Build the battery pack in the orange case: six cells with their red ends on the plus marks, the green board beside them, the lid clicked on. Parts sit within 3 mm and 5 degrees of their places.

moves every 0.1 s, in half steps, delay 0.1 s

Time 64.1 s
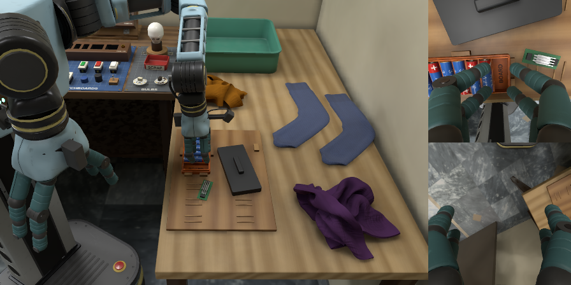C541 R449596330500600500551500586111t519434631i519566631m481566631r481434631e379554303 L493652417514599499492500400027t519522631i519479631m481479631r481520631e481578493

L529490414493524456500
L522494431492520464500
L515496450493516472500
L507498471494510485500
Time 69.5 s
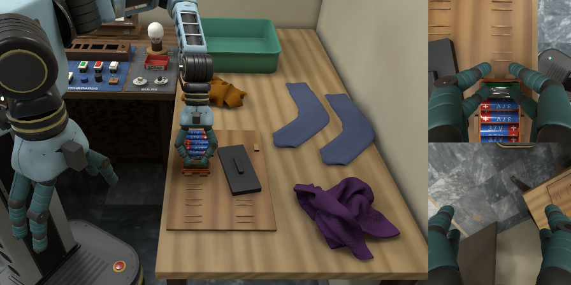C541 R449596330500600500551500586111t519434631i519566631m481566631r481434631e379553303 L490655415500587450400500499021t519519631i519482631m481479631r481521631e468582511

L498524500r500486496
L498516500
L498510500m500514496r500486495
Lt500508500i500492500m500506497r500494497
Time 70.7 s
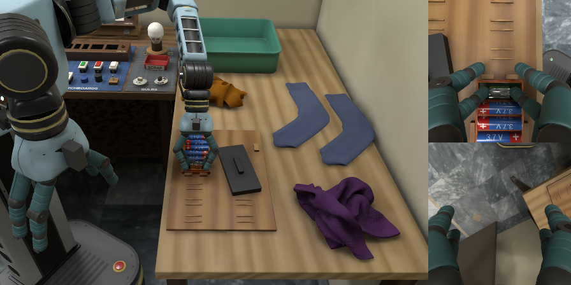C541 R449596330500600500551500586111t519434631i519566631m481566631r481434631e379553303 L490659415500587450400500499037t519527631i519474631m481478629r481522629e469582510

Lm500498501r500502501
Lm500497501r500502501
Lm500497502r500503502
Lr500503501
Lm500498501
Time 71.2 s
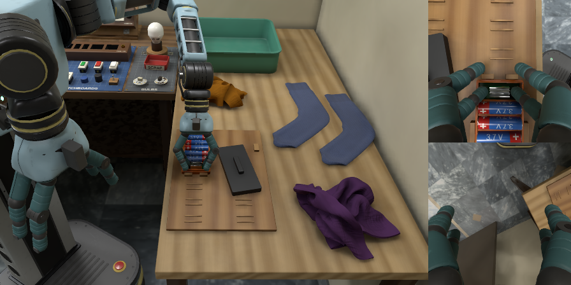C541 R449596330500600500551500586111t519434631i519566631m481566631r481434631e379553303 L490659415500587450400500499037t519527631i519474631m481474631r481526631e469582510

hold
L496498499
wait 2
L498500500
hold
L498498500
L498488500
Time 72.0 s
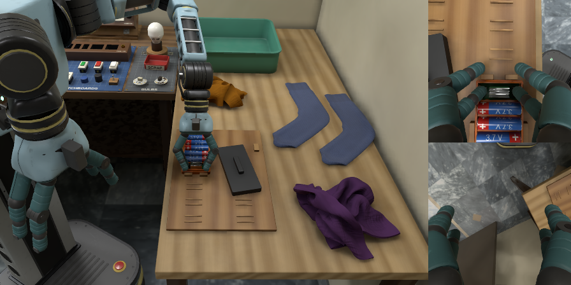C541 R449596330500600500551500586111t519434631i519566631m481566631r481434631e379553303 L490659415500587450400500499037t519527631i519474631m481474631r481526631e469582510

L502476500502498500500t500495500i500505500m500505500r500495500
L518464501510494500500
L540458503522490500500t500495500i500505500m500505500
L570462506540486503500t500495500i500505500m500505500r500495500
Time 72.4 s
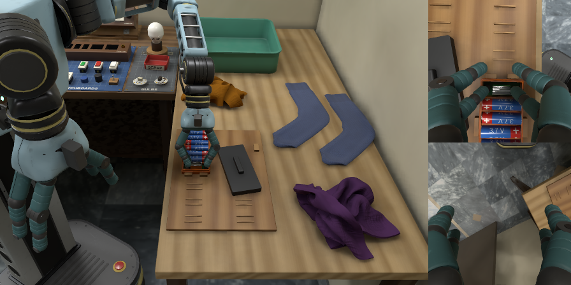C541 R449596330500600500551500586111t519434631i519566631m481566631r481434631e379553303 L492655415501588453400500497029t519522631i519477631m481477631r481523631e469581510

L594468508552480505500t500499500i500502500m500502500r500499500
L600480507556478506500t500495498i500507498m500507498r500493498
L592488506554480505500t500498500i500502500m500502500r500498500
L574494505544484505500t500496499i500506498m500506498r500495499
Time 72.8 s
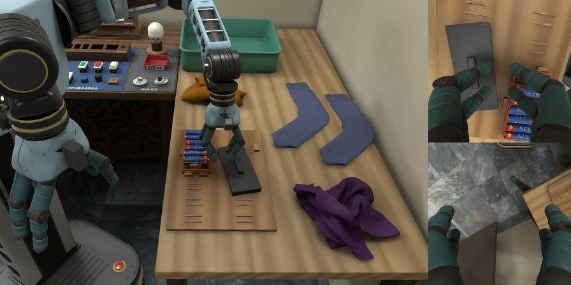C541 R450596330500600500551500586111t519434631i519566631m481566631r481434631e379553303 L510650417501599485401499485018t519518630i519483630m481483630r481518630e480575493

L554496505532488503500t500493498i500510496m500510496r500491497
L530498503518492501500t500501501i500499501m500499501r500501501
Lt500503501
Lr500505502
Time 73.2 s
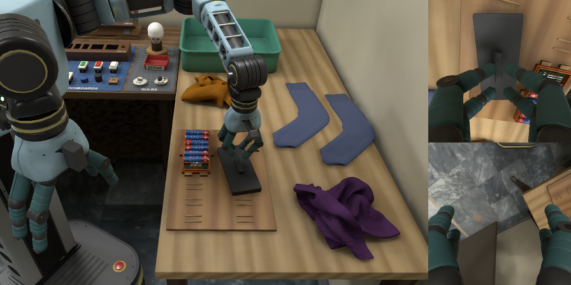C541 R449596330500600500551500586111t519434631i519566631m481566631r481434631e379553303 L518650418499600500402499479015t519516631i519485630m481485630r481516630e484574484

hold
hold
L500524502i500499500m500499500
L500546502
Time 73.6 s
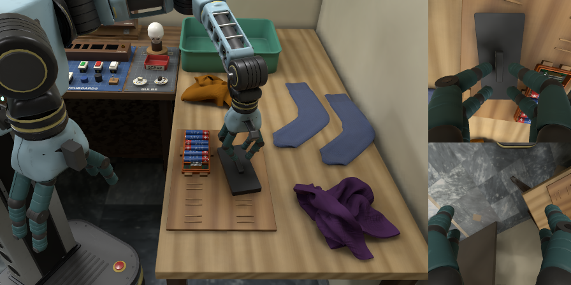C541 R449596330500600500551500586111t519434631i519566631m481566631r481434631e379553303 L518651418500600500402500479019t519518631i519483631m481482631r481518631e484574484

L500552502
L498538502500500498500
L498524502
L498514502
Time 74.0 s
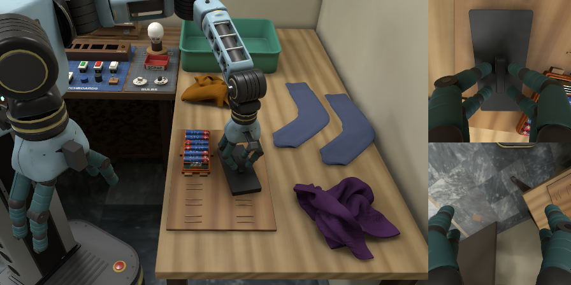C541 R450596330500600500551500586111t519434631i519566631m481566631r481434631e379553303 L518658418500600500402500479020t519518631i519482631m481482631r481518631e485577482

L498508500
L498504500
hold
hold
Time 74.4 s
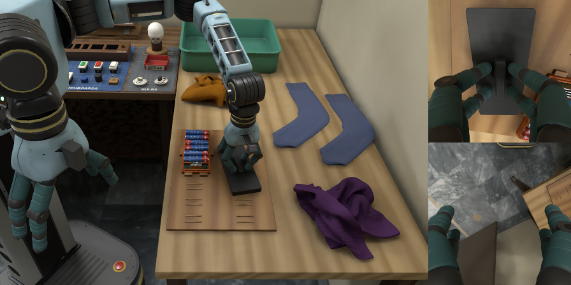C541 R449596330500600500551500586111t519434631i519566631m481566631r481434631e379553303 L518660418500600500402500479020t519518631i519482631m481482631r481518631e485578482

Lt500495500i500505500m500506500r500496500
hold
Lt500495500i500505500r500495500
Lt500495500i500506500m500506500r500495500
Lt500499500i500502499m500502499r500499500
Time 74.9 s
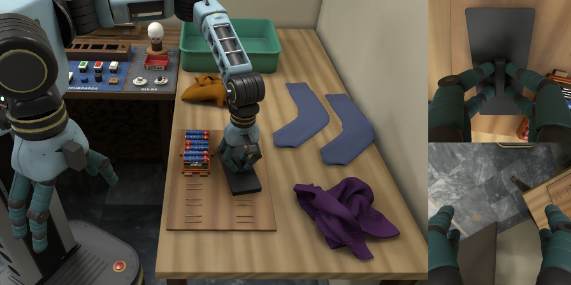C541 R449596330500600500551500586111t519434631i519566631m481566631r481434631e379553303 L518660418500600500402500479011t519514631i519486632m481486632r481514631e485578482

Lt500494497i500510495m500511495r500491496
Lt500488494i500519490m500520490r500482491
Lt500484492i500524487m500524487r500476488
Li500523488r500477488
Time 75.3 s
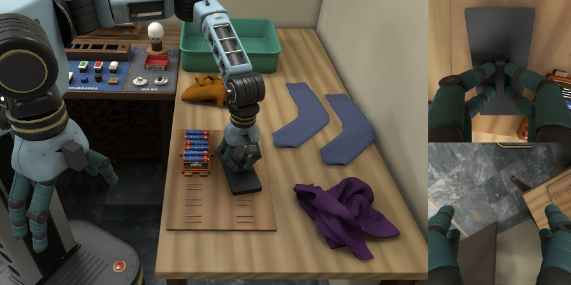C541 R449596330500600500551500586111t519434631i519566631m481566631r481434631e379553303 L518660418500600500402500479008t519512630i519488631m481488631r481513631e485578482

hold
hold
L498480500r500478489e501490496
L495462503e497478504
L479452519500508500500e489478529
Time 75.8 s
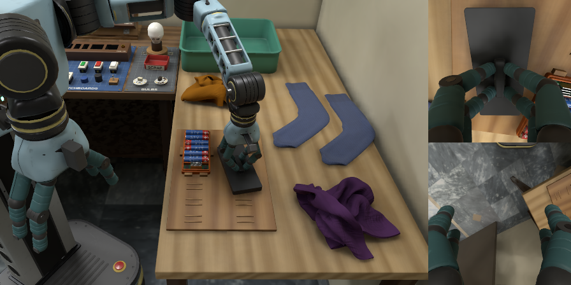C541 R450596330500600500551500586111t519434631i519566631m481566631r481434631e379553303 L518657418501600500402501479008t519512630i519488631m481488631r481513630e484576482

L456458541500514500500e481486552
L434474564502522500500e468494578
L422486576500526502500
L425496570500526502500
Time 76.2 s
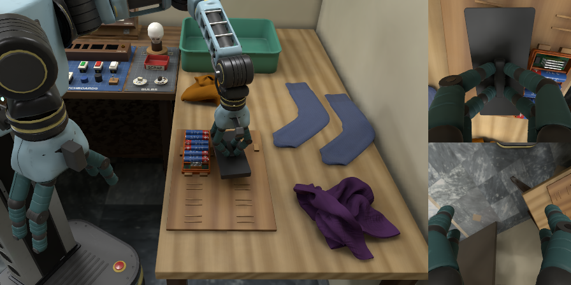C541 R449596330500600500551500586111t519434631i519566631m481566631r481434631e379553303 L510652426501600500401501488008t519512630i519488631m481488631r481513630e481574491

L440500555502520502500
L464500530502512500500
L483500513
hold
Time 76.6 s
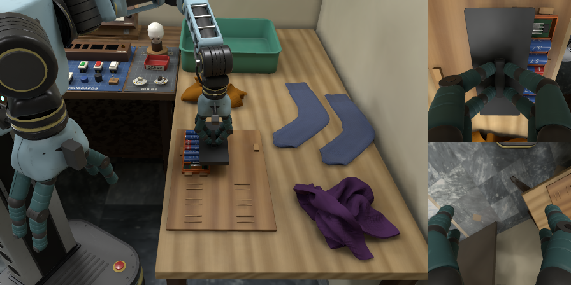C541 R449596330500600500551500586111t519434631i519566631m481566631r481434631e379553303 L501652435501600500400501500008t519512630i519488631m481488631r481513630e474576504

hold
hold
L486498502500500502500
L471500501500502502500
L457504501
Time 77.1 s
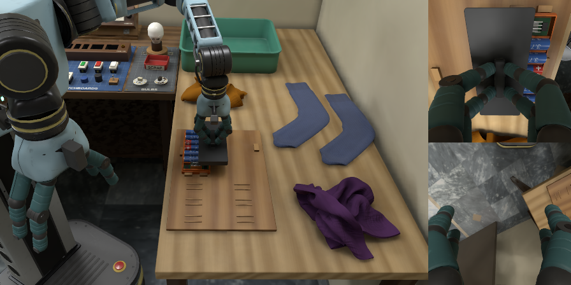C541 R449596330500600500551500586111t519434631i519566631m481566631r481434631e379553303 L500652435500600500400500500008t519512630i519488631m481488631r481513630e474576504

L451508502500502502500
L453510500
L463512502
L478512500
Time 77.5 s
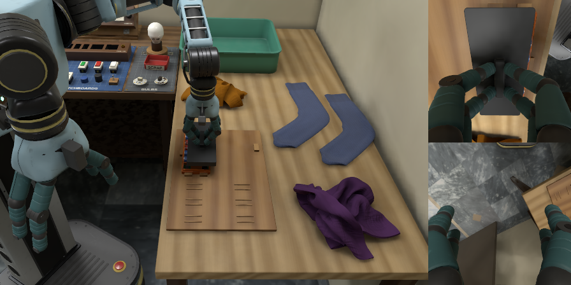C541 R449596330500600500551500586111t519434631i519566631m481566631r481434631e379553303 L492653435499600500400499501008t519512630i519488631m481488631r481513630e472578506

L488514500
L496514499
L498512502
L498508502
